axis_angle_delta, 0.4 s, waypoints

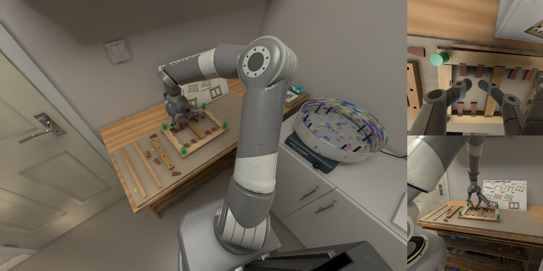R 599 42 71, 1 -3 -100, 33 -94 4, 12, tips 0 -19 175, 30 125 157, 0 16 178, -30 124 157. Camera 11 130 691, 59 -22 -78, -35 -94 0

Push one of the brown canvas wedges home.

position: -0.3 0.1 -0.3; rotation: 0.69 0.55 -0.47 1.0; gripper: 1.2; thumb: 0.0 -0.1 0.0; index: 0.0 0.0 0.0; middle: 0.0 0.0 0.0; ring: 0.0 0.0 0.0
